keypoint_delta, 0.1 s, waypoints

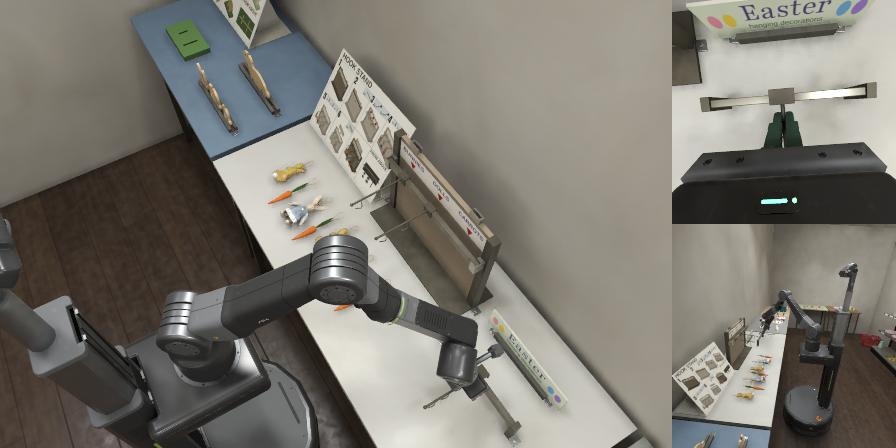R 274 1354 448, 30 94 17, 49 0 -87, 5. Base. Camera 1456, -3 83 56, 100 4 0

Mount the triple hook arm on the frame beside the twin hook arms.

R490439563502500497497501505 B500500500
